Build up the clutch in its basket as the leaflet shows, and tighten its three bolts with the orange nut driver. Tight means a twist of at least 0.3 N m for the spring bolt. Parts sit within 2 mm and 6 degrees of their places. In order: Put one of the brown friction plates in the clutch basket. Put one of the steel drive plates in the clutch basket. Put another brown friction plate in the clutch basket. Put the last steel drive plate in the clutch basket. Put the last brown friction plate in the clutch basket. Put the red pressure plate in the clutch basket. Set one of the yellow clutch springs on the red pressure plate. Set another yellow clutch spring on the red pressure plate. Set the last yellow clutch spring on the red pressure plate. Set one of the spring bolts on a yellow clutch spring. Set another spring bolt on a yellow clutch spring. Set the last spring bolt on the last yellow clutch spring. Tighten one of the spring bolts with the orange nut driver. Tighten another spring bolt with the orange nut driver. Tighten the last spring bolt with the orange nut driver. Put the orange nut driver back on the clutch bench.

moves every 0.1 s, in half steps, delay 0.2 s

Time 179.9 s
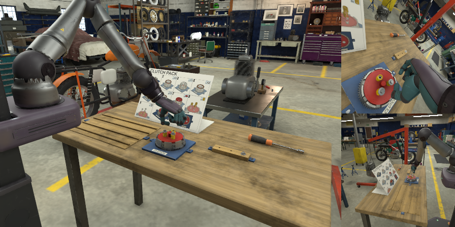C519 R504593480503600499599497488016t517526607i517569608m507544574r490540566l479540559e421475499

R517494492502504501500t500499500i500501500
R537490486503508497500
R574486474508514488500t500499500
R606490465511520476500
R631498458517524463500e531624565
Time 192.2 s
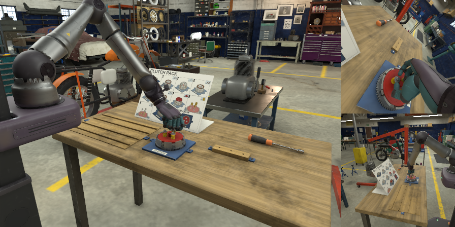C519 R504603490502600499585498447014t517526607i518566608m506544566r490542559l478540553e426480501

R499498498i500500499m500500503r500499503
R501496498m500500502l500500502
R501488498
R501478498r500500501
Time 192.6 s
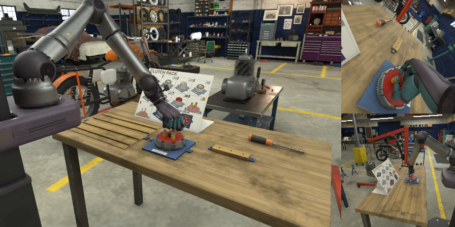C519 R504603490502600499585498447016t517525606i517569608m506544573r490540564l479539557e426480501

R499468496l500501501
R499456496
R499454498
R501458498
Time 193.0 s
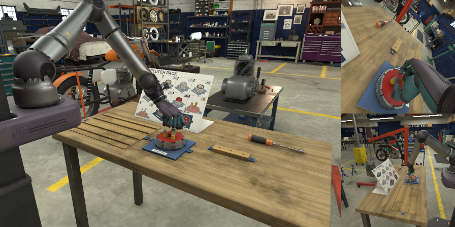C519 R504600490502600499585498447016t517525606i517569607m506544574r490540566l479539559e425478500

R501470498
hold
hold
hold
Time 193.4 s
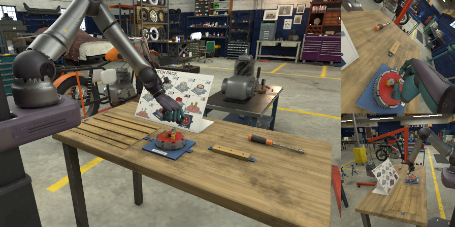C519 R504594490502600499585498447016t517525606i517569607m506544574r490540566l479539559e424473497

R499498498
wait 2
B500498500
B499490500
B499480500
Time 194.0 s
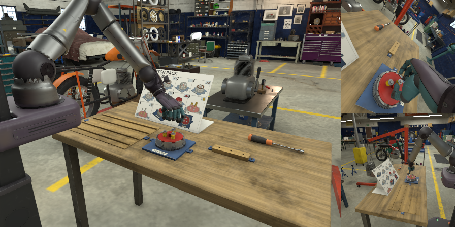C519 R504593490502600499585498447016t517525606i517569607m506544574r490540566l479539559e424472496

B498469500
B498459500
B497451500
B497445500
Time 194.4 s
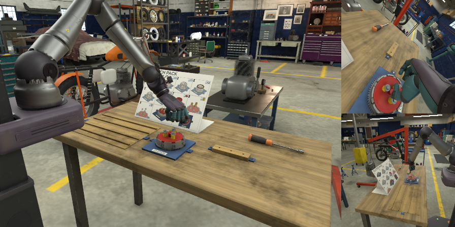C519 R509593485502600499585498447016t517525606i517569607m506544574r490540566l479539559e430472491

B496440500
B496436500
B496434500
B496433500
